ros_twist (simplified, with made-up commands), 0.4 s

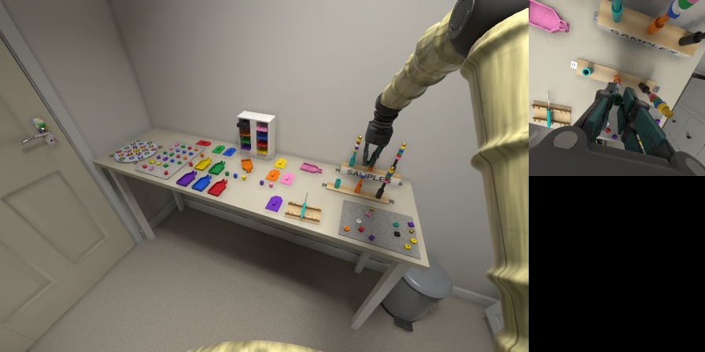R 893 -309 987, 1 0 -100, -25 -97 0, 14. Camera 136 12 1456, 78 11 -62, 14 -99 0

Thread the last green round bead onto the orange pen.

twist: {linear: {x: 0.000, y: -0.001, z: -0.044}, angular: {x: 0.00, y: 0.00, z: 0.00}}
gripper: {position: 0.000}
